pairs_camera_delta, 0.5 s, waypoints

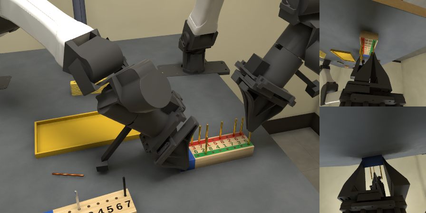R 36 95 648, 74 40 54, -29 -53 79, 50. L 174 36 638, -53 78 34, 28 54 -79, 2. Camera 461, 0 -83 -56

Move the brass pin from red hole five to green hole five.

R: position x=+0 y=+0 z=+0 grip=-10 | L: position x=+0 y=+7 z=+4 rotation rx=+0.2 ry=-0.8 rz=-0.5 grip=-2
